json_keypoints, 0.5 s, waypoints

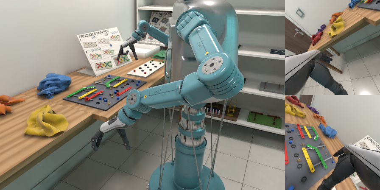R 384 -358 147, -1 11 -99, 100 6 -1, 72, tips 15 -12 123, 16 106 124, 6 43 74. L 348 400 28, 0 0 -100, -100 0 0, 96, tips 15 12 123, 21 -106 124, 4 -106 125. Base. Camera 185 1133 569, 6 -91 -41, -100 -7 0
{"right": {"points": [385.9, -371.9, 265.9, 338.6, -360.9, 147.0, 430.3, -355.8, 146.4], "thumb": [15.1, -12.3, 123.0], "index": [15.5, 105.5, 123.8], "middle": [6.1, 43.5, 74.4]}, "left": {"points": [348.0, 399.7, 147.8, 289.9, 399.9, 27.8, 405.9, 399.9, 27.8], "thumb": [15.2, 12.0, 123.1], "index": [21.2, -105.6, 124.2], "middle": [4.1, -106.2, 125.3]}, "base": [0.0, 0.0, 0.000]}

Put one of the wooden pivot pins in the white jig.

{"right": {"points": [450.0, -199.7, 236.8, 416.9, -210.2, 113.1, 501.1, -175.4, 121.5], "thumb": [15.0, -12.0, 123.1], "index": [15.7, 105.6, 124.2], "middle": [6.2, 43.5, 74.3]}, "left": {"points": [348.0, 399.9, 147.7, 290.0, 400.0, 27.7, 406.0, 399.9, 27.6]}}
